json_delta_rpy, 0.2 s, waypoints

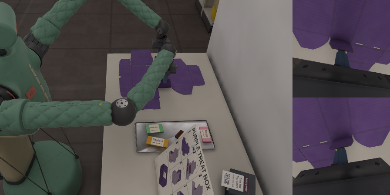R 814 278 68, 0 -1 -100, 99 15 0, 0. L 776 529 68, 0 1 -100, -99 -15 0, 0. Base. Camera 727 -914 1103, -1 71 -71, 100 6 5

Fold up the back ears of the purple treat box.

{"right": {"position": {"x": -4.8, "y": 31.5, "z": -16.0}, "rotation": {"roll": 0.4, "pitch": 0.0, "yaw": 0.0}}, "left": {"position": {"x": 4.2, "y": -32.2, "z": -17.3}, "rotation": {"roll": -0.5, "pitch": 0.0, "yaw": 0.1}}, "base": {"forward": 0.0, "left": -0.1, "turn_left": 0.0}}
